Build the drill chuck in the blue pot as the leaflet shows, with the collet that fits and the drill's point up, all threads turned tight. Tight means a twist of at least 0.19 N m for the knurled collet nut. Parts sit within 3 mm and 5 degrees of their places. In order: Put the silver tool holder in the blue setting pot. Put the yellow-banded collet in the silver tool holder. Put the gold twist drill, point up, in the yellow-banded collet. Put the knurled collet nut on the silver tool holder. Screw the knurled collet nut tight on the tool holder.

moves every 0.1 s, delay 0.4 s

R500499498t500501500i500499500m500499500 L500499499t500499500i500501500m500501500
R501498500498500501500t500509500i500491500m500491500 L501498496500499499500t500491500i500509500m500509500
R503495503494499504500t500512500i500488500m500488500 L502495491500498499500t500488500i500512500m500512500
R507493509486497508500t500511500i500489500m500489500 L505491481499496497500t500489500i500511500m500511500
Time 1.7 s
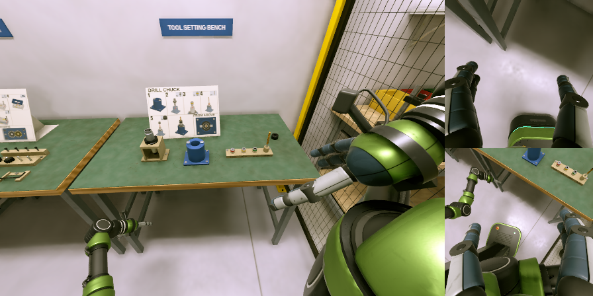C539 R534553299461582542573500569126t500425646i512574647m488574647e610569332 L386718355485592535592500539126t500575645i512426647m488426647e422652256 E477539

R511492516478496512500t500510499i500490499m500490499 L508485471499494496500t500489500i500511500m500511500
R512494523470493515500t500511500i500489500m500489500 L513480460498491495500t500489500i500511500m500511500
R512499527465492516500t500511500i500489500m500489500 L516475452498489496500t500489500i500511500m500511500
R509506527461490515500t500512500i500488500m500488500 L519470447497487497500t500489500i500511500m500511500
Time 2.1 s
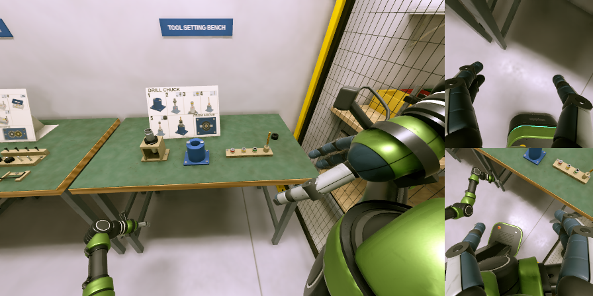C539 R535552300459583538572504569111t500435646i512563647m488563647e609570332 L387717354485593535591499541112t500565646i512436647m488436647e423652255 E477539

R506513526460489514500t500511500i500489500m500489500 L521466445497485499500t500489500i500511500m500511500
R502518523459487513500t500511500i500489500m500489500 L522462445497484500500t500489500i500511500m500511500
R498521519459486512500t500507500i500494500m500494500 L522460445497483502500t500489500i500511500m500511500
R494523515459485510500t500507499i500494499m500494499 L521456447499482503500t500496500i500503500m500503500
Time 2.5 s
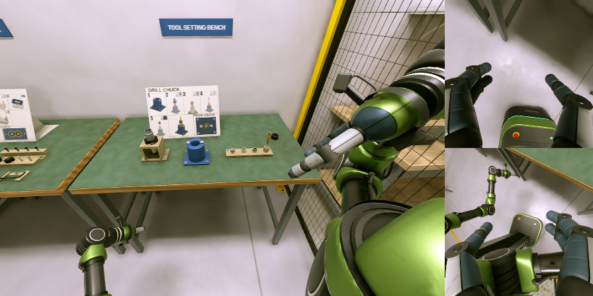C539 R538551307443582507563538567086t500447646i512551647m488551647e599590337 L391711341486594532587496549087t500553646i512449647m488449647e428657244 E477539

R492524512459484509500t500503500i500497500m500497500 L519453449500483504500t500487498i500510499m500510499
R490523508459483508500t500504500i500497500m500497500 L516453453501485504500t500497499i500503499m500503499
R489522505459482507500t500513498i500490499m500490499 L514455458502488503500t500488498i500510499m500510499
R489520503459482507500t500502500i500497500m500497500 L511462465502491502500t500503500i500499500m500499500
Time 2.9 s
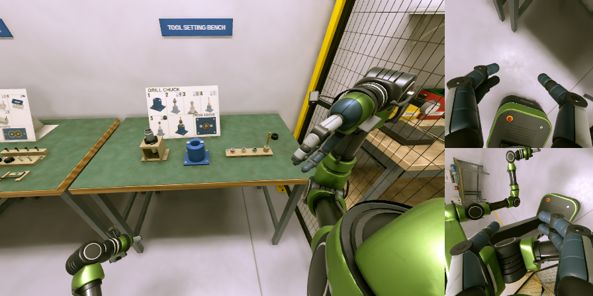C539 R539556313434565462546574548064t500459646i512540647m488540647e582615335 L397699324481595526577498564061t500540646i512461647m488461647e439662228 E477539

R489519501459481506500t500506499i500494499m500494499 L509470474t500503501
R490517501459481505500t500495501i500503501m500503501 L505481483
R492515500459480505500 L503490491
R493513501460479505500
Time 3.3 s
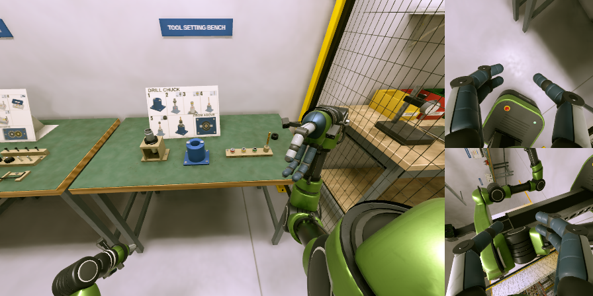C539 R536563315441533426532593516048t500468645i512533646m488533646e566636324 L403684309473593523565500576046t500531644i512468646m488468646e447662214 E477539

R494511502460479505500i500501500m500501500
R496510504461478505500
R498509506460478505500
R499509509460478505500
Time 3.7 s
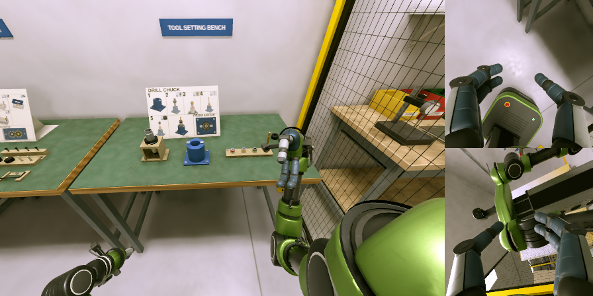C539 R534567316459490410527594478052t500465645i512534647m488534647e553651307 L405678304471593523563500578053t500536646i512465646m488465646e450661210 E477539

R500510511460478505500
R501511515461478506500
R502512518461478506500
R503514521461478507500
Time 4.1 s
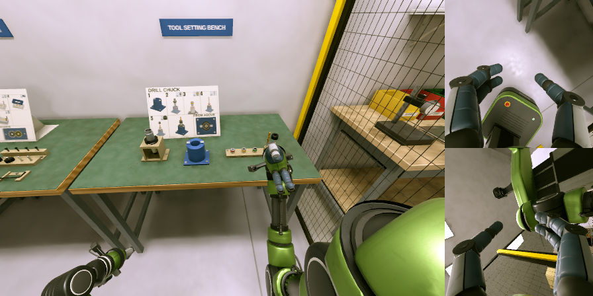C539 R533569317483448416532578446053t500464646i512535647m488535647e547659286 L405678304471593523563500578054t500536646i512465646m488465646e450661210 E477539

R503517524460478507500
R503521526460478508500
R502525528460478509500
R502530529460479510500
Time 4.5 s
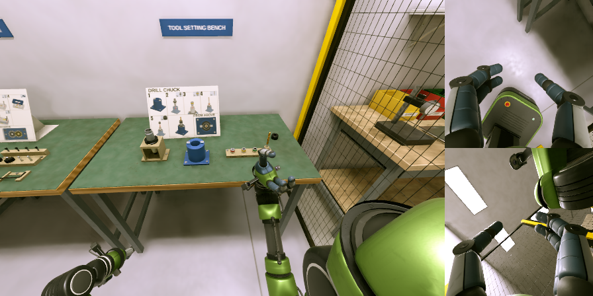C539 R534572323505417445544551426053t500464646i512535647m488535647e546662265 L405678304471593523563500578054t500536646i512465646m488465646e450662210 E477539

R501534529460480510500
R501539529460481511500
R500543528460482512500
R498548527459483512500
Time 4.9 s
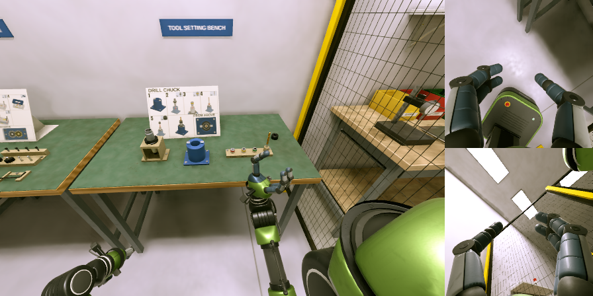C539 R535578334521403490560521423053t500464646i512535647m488535647e549661246 L405678304471593523563500578054t500536646i512465646m488465646e450662210 E477539

R497553524459484513500
R496557521459485514500
R494561518458486514500
R492564513458487515500
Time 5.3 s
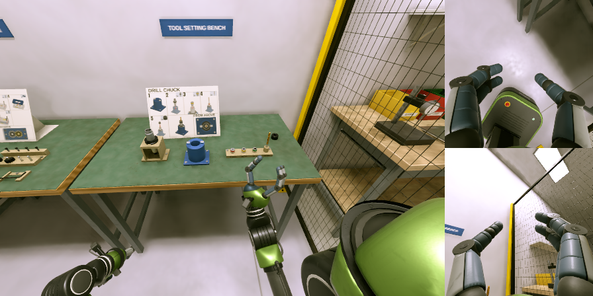C539 R536591345530413538575497434053t500464646i512535647m488535647e554656232 L405678304471593523563500578054t500536646i512465646m488465646e450662210 E477539

R491567508458488515500
R490567502459491515500
R489568498459492515500
R487567493459494514500
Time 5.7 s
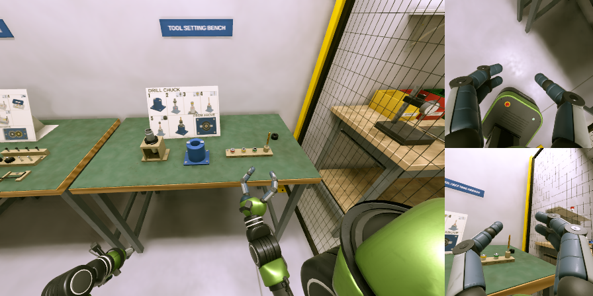C539 R534610353531445577586483453053t500464646i512535647m488535647e560652222 L405678304471593523563500578054t500536646i512465646m488465646e450662210 E477539

R485566489459494514500
R483565485459495514500
R481563483458496514500
R480559482458497514500
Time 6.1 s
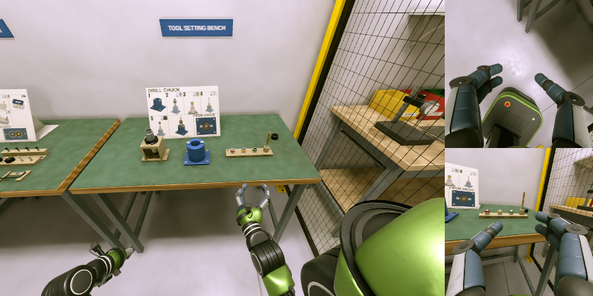C539 R531633355527490596594481472053t500464646i512535647m488535647e564649218 L405678304471593523563500578054t500536646i512465646m488465646e450662210 E477539

R478555482458498513500
R478548485459499512500
R478541490461499511500
R480531498464500510500
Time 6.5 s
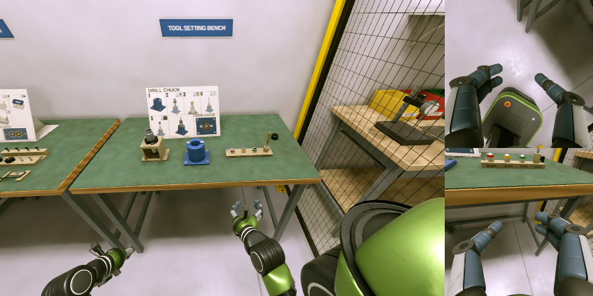C539 R525656351519537591598486485053t500464646i512535647m488535647e565649219 L405678304471593523563500578054t500536646i512465646m488465646e450662210 E477539

R482522507467500509500
R486512513473501507500
R491505515480500505500
R495501512487500503500
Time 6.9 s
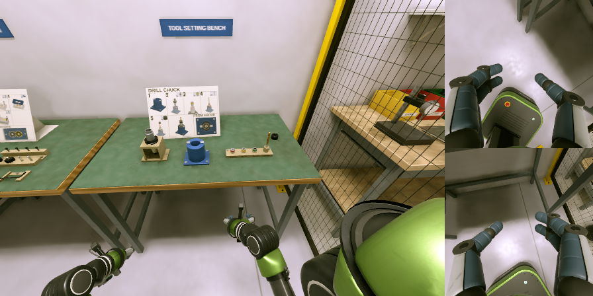C539 R516674346509578562600495491053t500464646i512535647m488535647e557657233 L405678304471593523563500578054t500536646i512465646m488465646e450662210 E477539

hold
hold
hold
hold
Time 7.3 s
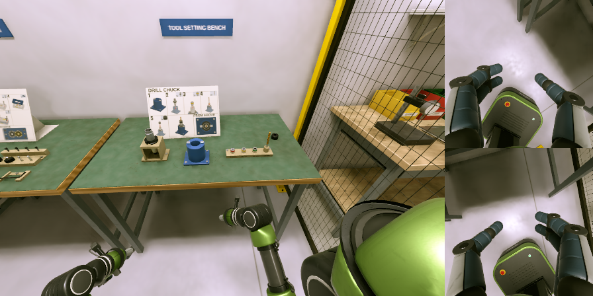C539 R513678349504591541600499492053t500464646i512535647m488535647e551661247 L405678304471593523563500578054t500536646i512465646m488465646e450662210 E477539

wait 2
R500498500 L500498499
R501496499e500497501 L500496499e500497499
R501492499e500493500 L500492499e501493499
R501488499e500488500 L500488499e501488499
R500483499e500483500 L500484499e501483499
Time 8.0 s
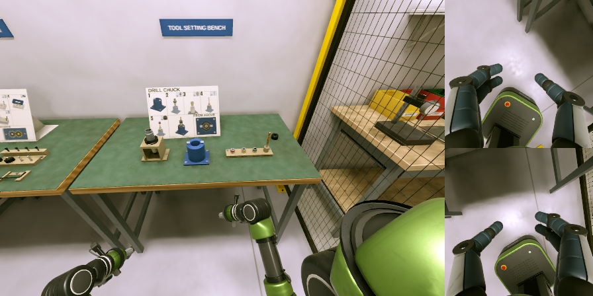C539 R512678350503593537600500492053t500464646i512535647m488535647e549661252 L405678304471593523563500578054t500536646i512465646m488465646e450662210 E477539

R500479499e500479500 L500479499e501479499
R500475499e500475500 L501475499e500475499
R500472499e500473501 L501471499e500473500
R500468499e499472502 L501468499e499472501
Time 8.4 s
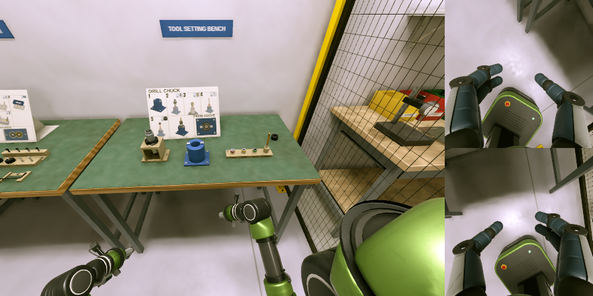C539 R513677350503593537600500492053t500464646i512535647m488535647e549661252 L405677304471593523563500578054t500536646i512465646m488465646e450662210 E477539

R500465499e499472503 L500466500e499472502
R501466499e499472503 L500466500e499472502
R501469499e500472502 L500469500e500472501
R501472500e500472501 L500471499e500472499
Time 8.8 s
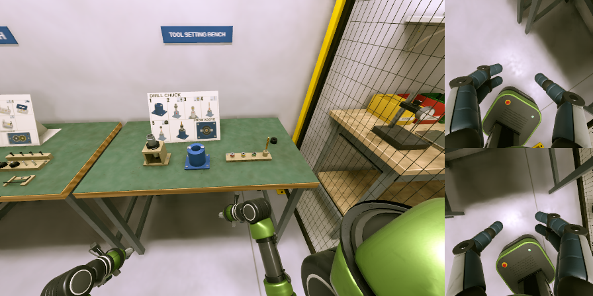C539 R512677350503593537600500492053t500464646i512535647m488535647e549660252 L405677304471593523563500578054t500536646i512465646m488465646e450660210 E477539

R500472500e500472500 L500472499e501472499
R500472499e500472500 L500472499e501472499
R500471499e500472500 L500471499e500472499
R500470499e500472501 L501470499e500472500
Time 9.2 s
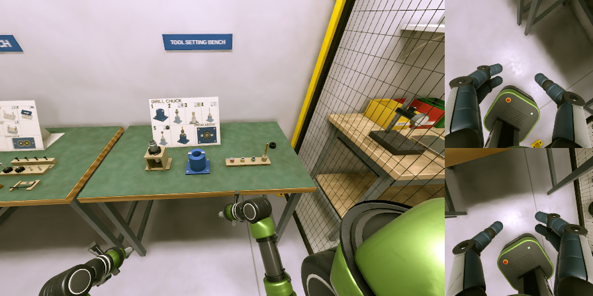C539 R512676350503593537600500492053t500464646i512535647m488535647e549662253 L405676304471593523563500578054t500536646i512465646m488465646e450662211 E477539

R500471499e500472500 L501471499e500472499
R501471499e500472501 L501471499e500472500
R501472499e500472500 L500472499e500472499
R501472499e500472500 L500472499e500472499
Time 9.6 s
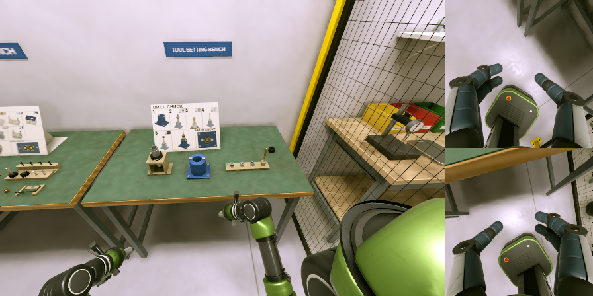C539 R512676350503593537600500492053t500464646i512535647m488535647e549662253 L405676304471593523563500578054t500536646i512465646m488465646e450662211 E477539

R500471499e500472500 L500471499e500472500
R500471499e500472500 L500471499e500472499
R500472499e500472500 L500472499e500472499
R500472499e500472500 L500472499e501472499
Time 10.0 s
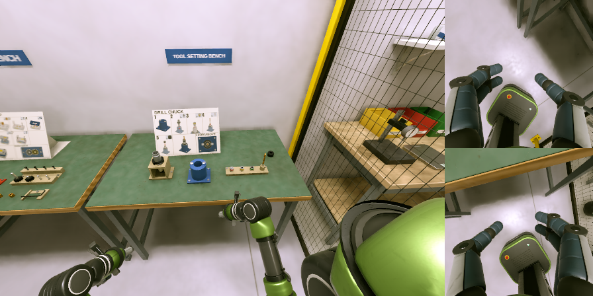C539 R512676350503593537600500492053t500464646i512535647m488535647e549660253 L405676304471593523563500578054t500536646i512465646m488465646e450660211 E477539

R501471499e500472500 L501471499e500472499
R501471499e500472500 L501471499e500472499
R501472499e500472500 L501472499e500472499
R500471499e500472501 L500471499e500472500
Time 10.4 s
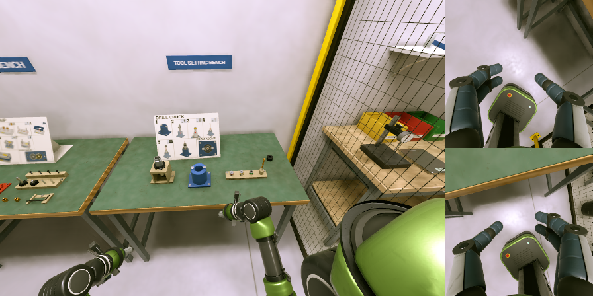C539 R512676350503593537600500492053t500464646i512535647m488535647e549662253 L405676304471593523563500578054t500536646i512465646m488465646e450662211 E477539

R500472499e500472500 L500472499e500472499
R500471499e500472500 L500471499e500472500
R500472499e500472500 L500472499e500472499
R501472499e500472500 L501472499e500472499
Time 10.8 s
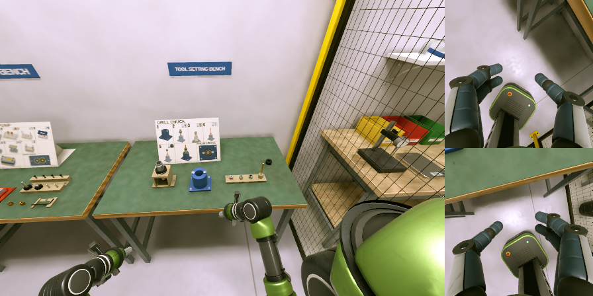C539 R512676350503593537600500492053t500464646i512535647m488535647e549662253 L405676304471593523563500578054t500536646i512465646m488465646e450662211 E477539

R501472499e500472500 L501472499e500472499
R501472499e500472500 L501471499e500472499
R500472499e500472500 L500472499e500472499
R500471499e500472500 L500471499e500472500
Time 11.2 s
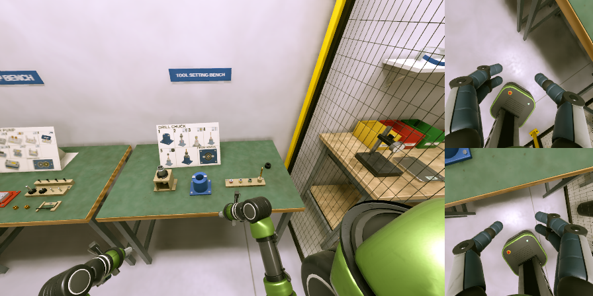C539 R512676350503593537600500492053t500464646i512535647m488535647e549662253 L405676304471593523563500578054t500536646i512465646m488465646e450662211 E477539

R500471499e500472500 L500471499e500472500
R501471499e500472500 L500471499e500472499
R501471499e500472500 L501471499e500472499
R501471499e500472500 L501471499e500472499
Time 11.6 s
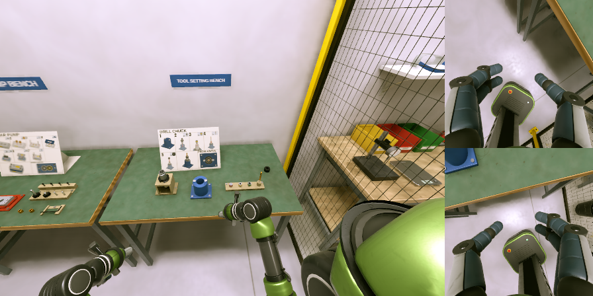C539 R512676350503593537600500492053t500464646i512535647m488535647e549662253 L405676304471593523563500578054t500536646i512465646m488465646e450662211 E477539

R500472498e500472500 L501472499e500472499
R500472498e500472500 L500472499e500472499
R500474499e500472499 L500474499e501472498
R501477499e501472498 L500477499e502471497
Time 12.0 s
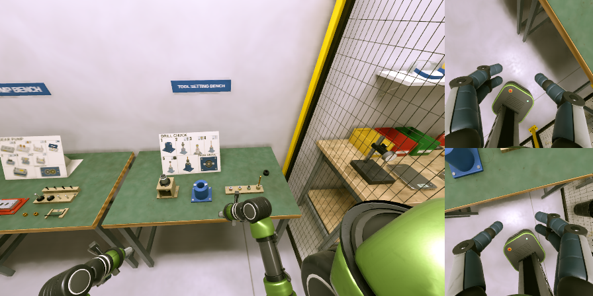C539 R512676350503593537600500492053t500464646i512535647m488535647e549662253 L405676304471593523563500578054t500536646i512465646m488465646e450662211 E477539

R501481499e501476498 L501481499e502476497
R501486498e501482498 L501486499e501482497
R500490498e500490499 L501490498e501489498
hold
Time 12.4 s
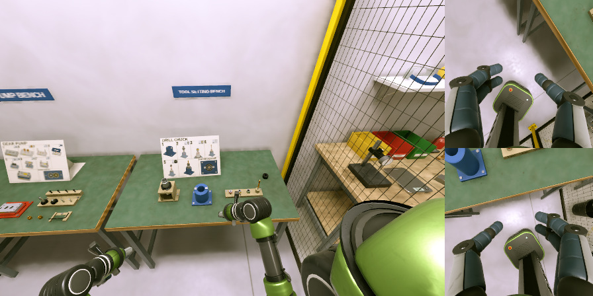C539 R512676350503593537600500492053t500464646i512535647m488535647e549662253 L405676304471593523563500578054t500536646i512465646m488465646e450662211 E477539

hold
hold
hold
B503499497
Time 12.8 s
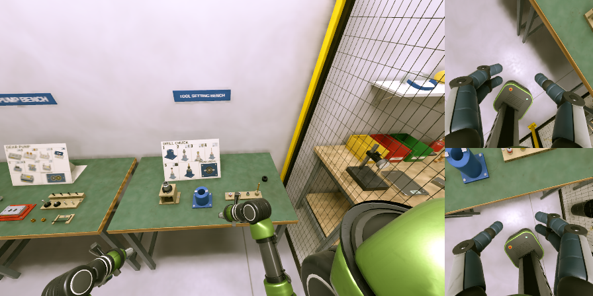C539 R512678350503593537600500492053t500464646i512535647m488535647e549661252 L405678304471593523563500578054t500536646i512465646m488465646e450662210 E477539

B511498491
R501499500 B523496481
B534493472
B543490464
B550489459
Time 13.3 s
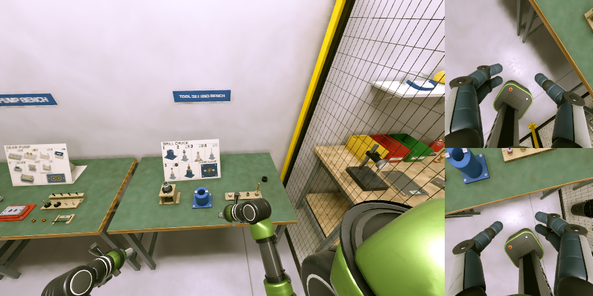C539 R512678350503593537600500492053t500464646i512535647m488535647e549661252 L405678304471593523563500578054t500536646i512465646m488465646e450662210 E477539

B555488454
B557487452
B557486452
L502498498 B554487454
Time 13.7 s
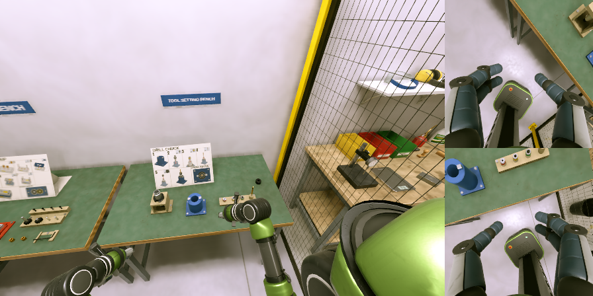C539 R512677352503592538600500492053t500464646i512535647m488535647e549662255 L405678305472593524563499578054t500536646i512465646m488465646e450662212 E477539

B549489458
B542491464
B534493472
B523495480
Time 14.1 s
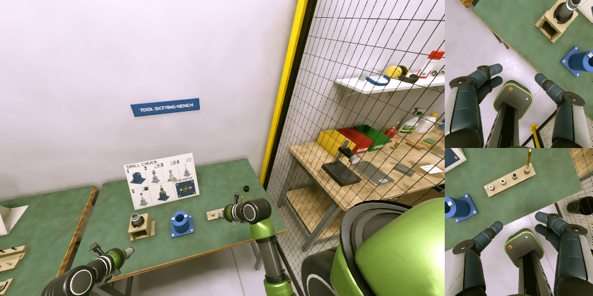C539 R513678350503593537600500492053t500464646i512535647m488535647e550661252 L405678304472593523563500578054t500536646i512465646m488465646e451661209 E477539

B512498490
hold
hold
hold
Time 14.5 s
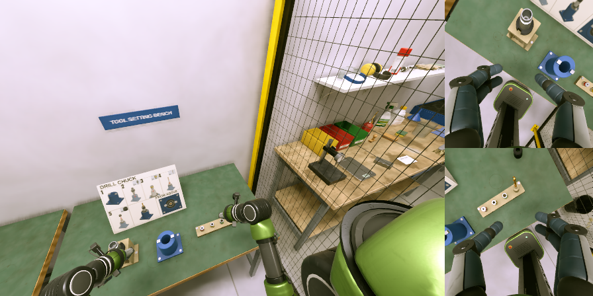C539 R513678349503593537600500492053t500464646i512535647m488535647e549661250 L405678303471593523563500578054t500536646i512465646m488465646e450661209 E477539

hold
hold
hold
hold
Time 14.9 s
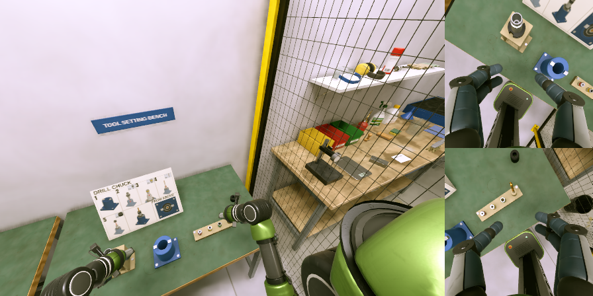C539 R513677350503593538600500492053t500464646i512535647m488535647e549661251 L405677303471593523563500578054t500536646i512465646m488465646e451661209 E477539

hold
hold
E504504
E522524
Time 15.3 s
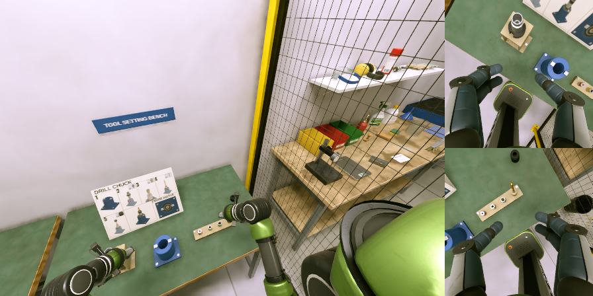C539 R512678350503593537600500492053t500464646i512535647m488535647e549661252 L405678304472593523563500578054t500536646i512465646m488465646e450662210 E477539

E549553
E574580
E583590
E571576
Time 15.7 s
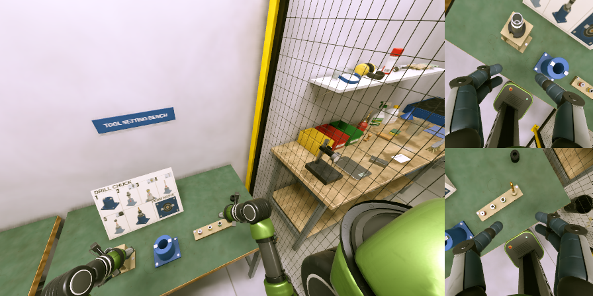C539 R513677350503593538600500492053t500464646i512535647m488535647e549661252 L405677304472593523563500578054t500536646i512465646m488465646e450661210 E477539

hold
hold
hold
hold
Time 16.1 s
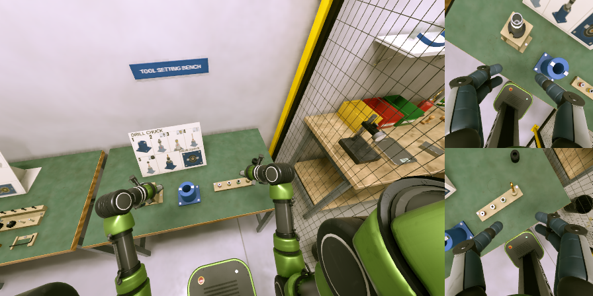C554 R542673347512593535595500467053t500464646i512535647m488535647e553657242 L426673328478593529580500560054t500536646i512465646m488465646e447657226 E491554

hold
hold
hold
L497502504500498500500
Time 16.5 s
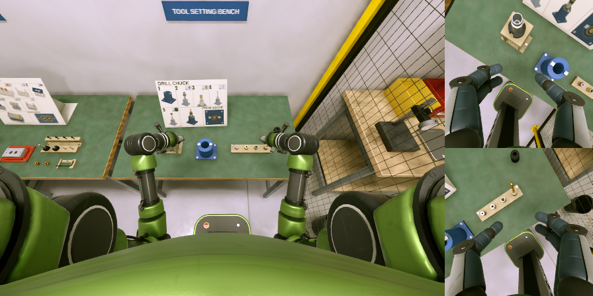C564 R558670342518593533589500454053t500464646i512535647m488535647e554654237 L441670341483593533588500547054t500536646i512465646m488465646e446654237 E500563

L493506511500495500500
L486513522500491500500
L480518531500487500500
L474524540499483499500
L470527546499480499500
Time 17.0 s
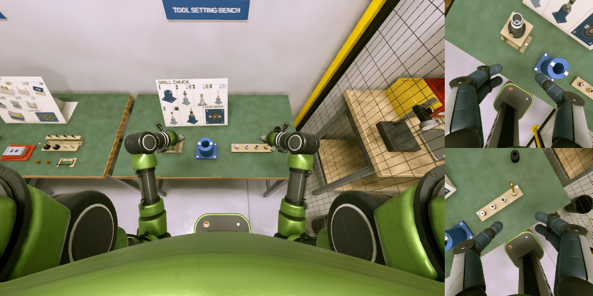C564 R559670342518593533588500453053t500464646i512535647m488535647e554654237 L441670342483593532588500547054t500536646i512465646m488465646e446654237 E500563

L468529550499478499500
L468530550500478500500
L471531545500480500500
L476533537500484500500
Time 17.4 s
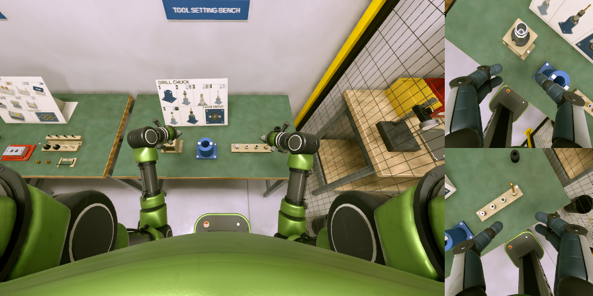C564 R559670342518593533588500453053t500464646i512535647m488535647e554654237 L435676351479593529581500558054t500536646i512465646m488465646e445655245 E500563

L484535525500489500500
L491537513
L496534505
L499529500501499500500
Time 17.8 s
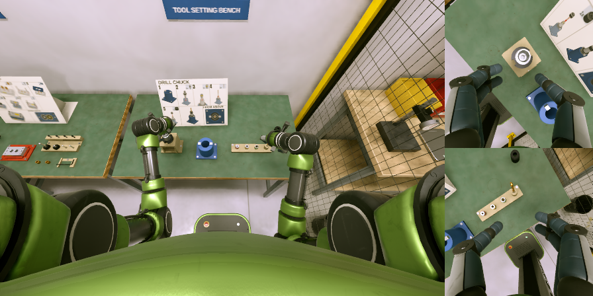C564 R559670342518593533588500453053t500464646i512535647m488535647e554654237 L425686366474594522565500576054t500536646i512465646m488465646e443654258 E500563

L500523499
L500518499
L500512499
hold
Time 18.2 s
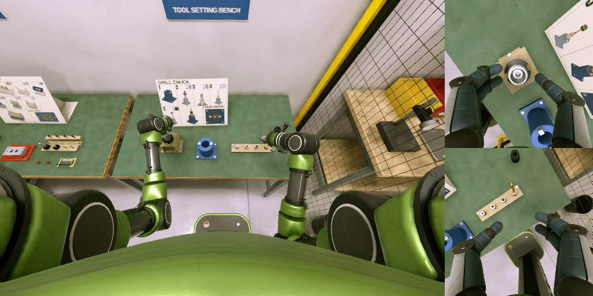C564 R559670342518593533588500453053t500464646i512535647m488535647e554654237 L421697373472594519558501582054t500536646i512465646m488465646e442653263 E500563

hold
hold
hold
hold
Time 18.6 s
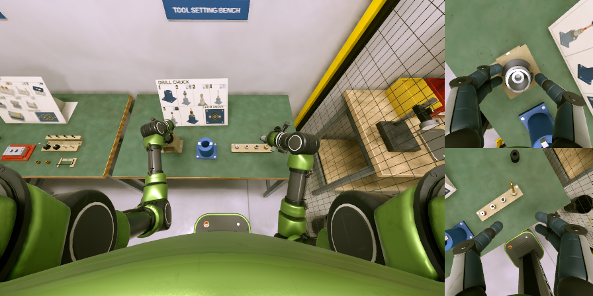C564 R559670342518593533588500453053t500464646i512535647m488535647e554654237 L421704373472594519557500582054t500536646i512465646m488465646e442653263 E500563

hold
L500498499
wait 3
L501499498t500496500i500504501m500504501
Lt500488500i500512501m500512501
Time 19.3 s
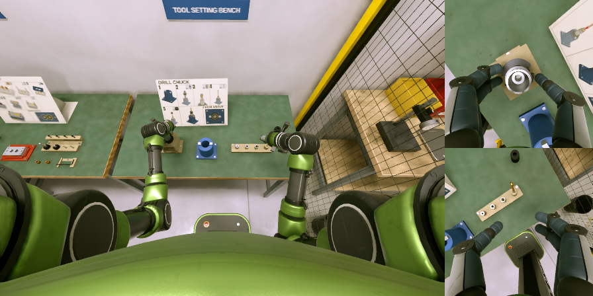C564 R559670342518593533588500453053t500464646i512535647m488535647e554654237 L421705373472594519557500582054t500536646i512465646m488465646e442653263 E500563

Lt500488500i500512500m500512500
Lt500488500i500512500m500512500
Lt500493498i500506498m500506498
Lt500486494i500511496m500511496
Lt500478491i500517494m500517494
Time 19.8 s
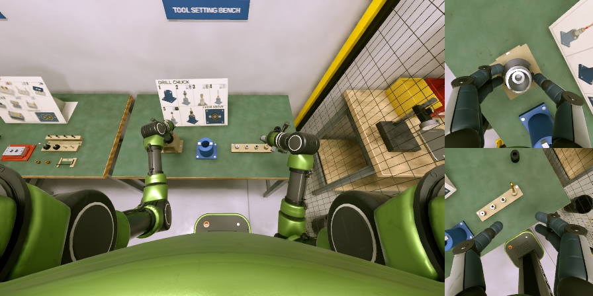C564 R559670342518593533588500453053t500464646i512535647m488535647e554654237 L421704373472594519557500582046t500532646i512469647m488469647e442654263 E500563

Lt500480492i500515495m500516495
Lt500478491i500517494m500518494
hold
hold
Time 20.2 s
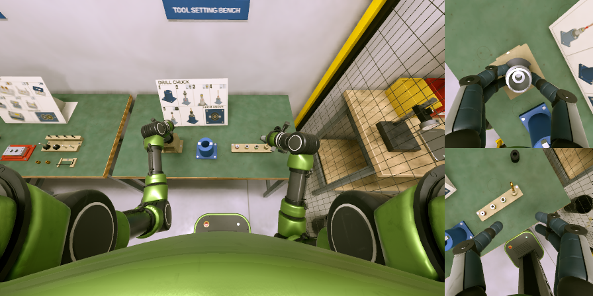C564 R559670342518593533588500453053t500464646i512535647m488535647e554654237 L421705373472594519557500582030t500523645i512477646m488477646e442654262 E500563

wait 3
L500493498501501501500
L500486498
L500478498501504501500
L501469499501507500500
L501458498500512500500
L501451498500515500500
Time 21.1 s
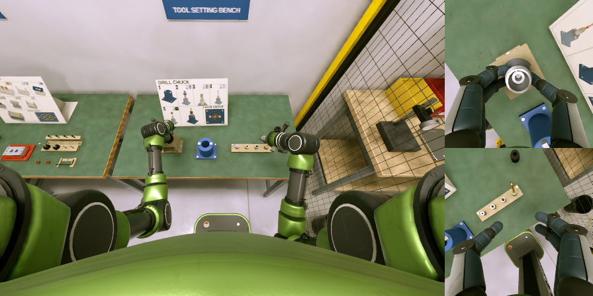C564 R559670342518593533588500453053t500464646i512535647m488535647e554654236 L421705373472594519558500582028t500522645i512478646m488477646e442654262 E500563

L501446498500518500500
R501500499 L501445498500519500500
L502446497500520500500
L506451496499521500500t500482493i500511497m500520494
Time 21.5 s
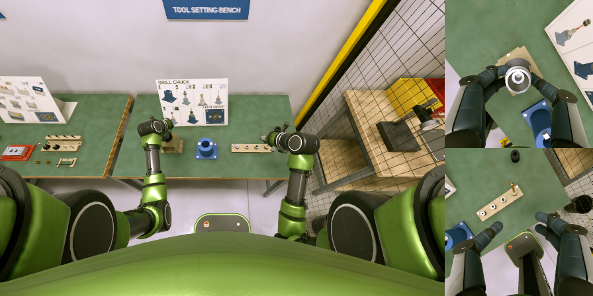C564 R559670341518593533588500453053t500464646i512535647m488535647e554654236 L421697372473594522563500578028t500522645i512478646m488477646e442654262 E500563

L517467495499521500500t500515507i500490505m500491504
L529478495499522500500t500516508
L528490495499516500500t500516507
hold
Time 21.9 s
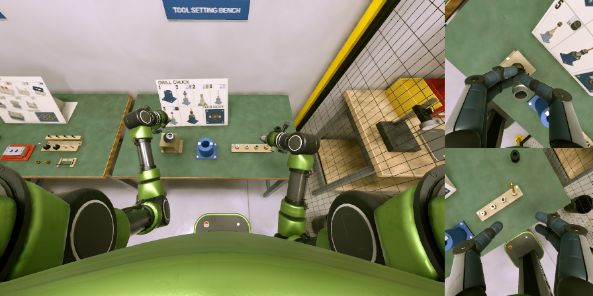C564 R559670342518593533588500453053t500464646i512535647m488535647e554654237 L421680373478594527577500563000t500505638i512491641m488490642e440653266 E500563

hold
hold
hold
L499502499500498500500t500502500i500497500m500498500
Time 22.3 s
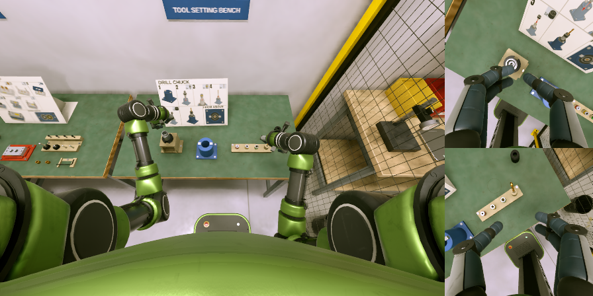C564 R559670342518593533588500453053t500464646i512535647m488535647e554654237 L428671372484594531590501544017t500517644i512483646m488483646e440652269 E500563

L498505500500495500500t500511500i500489500m500490500
L496509500500490500500t500516500i500484500m500484500
L494513500500486500500
L492517500500482500500
